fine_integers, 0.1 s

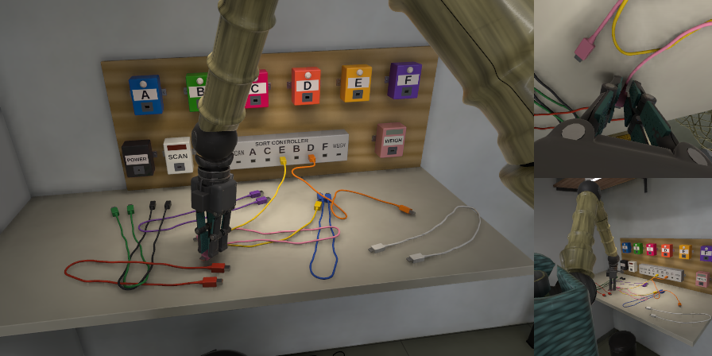R 551 -627 42, 8 12 -99, -85 52 -1, 16. Base. Camera 386 39 527, 6 -89 -44, -100 -6 -3
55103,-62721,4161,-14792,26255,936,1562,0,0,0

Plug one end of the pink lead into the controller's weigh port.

51977,-61196,4302,-18698,23822,1332,0,-6,0,-4
